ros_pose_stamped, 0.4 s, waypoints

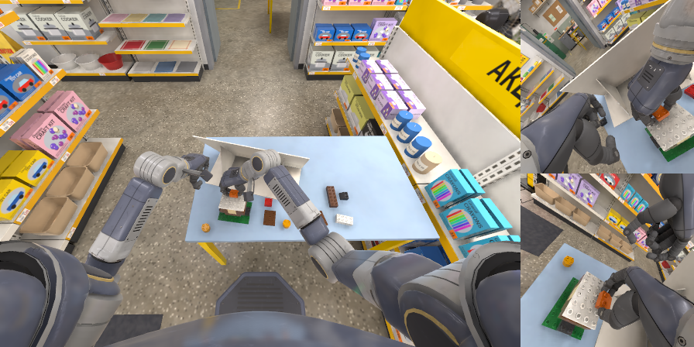R 444 101 875, 0 0 -100, 20 98 0, 25, tips 14 28 124, 24 67 125, 6 69 125, -10 43 56, -22 42 51. L 463 201 953, 1 -1 -100, -98 19 -1, 24, tips 17 -20 107, 17 -74 108, 6 -44 74, -9 -41 66, -21 -39 60. Base. Head 0 56. Camera 104 2 1512, 56 0 -83, 0 -100 0
right_pose: {position: {x: 0.4441, y: 0.1012, z: 0.8748}, orientation: {x: 0.101, y: 0.995, z: 0.002, w: 0.001}}
right_gripper: {position: 0.0252}
right_thumb: {thumb_x: 0.0136, thumb_y: 0.0277, thumb_z: 0.1242}
right_index: {index_x: 0.0245, index_y: 0.0673, index_z: 0.1251}
right_middle: {middle_x: 0.0061, middle_y: 0.0687, middle_z: 0.1247}
right_ring: {ring_x: -0.0104, ring_y: 0.0426, ring_z: 0.0560}
right_little: {little_x: -0.0220, little_y: 0.0419, little_z: 0.0511}
left_pose: {position: {x: 0.4630, y: 0.2012, z: 0.9529}, orientation: {x: -0.636, y: 0.772, z: -0.004, w: 0.001}}
left_gripper: {position: 0.0237}
left_thumb: {thumb_x: 0.0167, thumb_y: -0.0201, thumb_z: 0.1067}
left_index: {index_x: 0.0165, index_y: -0.0739, index_z: 0.1078}
left_middle: {middle_x: 0.0065, middle_y: -0.0439, middle_z: 0.0740}
left_ring: {ring_x: -0.0095, ring_y: -0.0406, ring_z: 0.0656}
left_little: {little_x: -0.0214, little_y: -0.0391, little_z: 0.0597}
base: {forward: 0.0000, left: 0.0000, turn_left: 0.000}
head: {pan: 0.001, tilt: 0.977}

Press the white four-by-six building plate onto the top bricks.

right_pose: {position: {x: 0.4431, y: 0.1008, z: 0.8682}, orientation: {x: 0.102, y: 0.995, z: 0.000, w: 0.003}}
right_gripper: {position: 0.0105}
right_thumb: {thumb_x: 0.0187, thumb_y: 0.0642, thumb_z: 0.1084}
right_index: {index_x: 0.0215, index_y: 0.0493, index_z: 0.1191}
right_middle: {middle_x: 0.0055, middle_y: 0.0520, middle_z: 0.1175}
right_ring: {ring_x: -0.0105, ring_y: 0.0429, ring_z: 0.0558}
right_little: {little_x: -0.0214, little_y: 0.0411, little_z: 0.0508}
left_pose: {position: {x: 0.4630, y: 0.2011, z: 0.9529}, orientation: {x: -0.636, y: 0.772, z: -0.004, w: 0.001}}
left_gripper: {position: 0.0236}
left_thumb: {thumb_x: 0.0167, thumb_y: -0.0202, thumb_z: 0.1067}
left_index: {index_x: 0.0164, index_y: -0.0743, index_z: 0.1079}
left_middle: {middle_x: 0.0065, middle_y: -0.0439, middle_z: 0.0741}
left_ring: {ring_x: -0.0095, ring_y: -0.0406, ring_z: 0.0648}
left_little: {little_x: -0.0212, little_y: -0.0396, little_z: 0.0592}
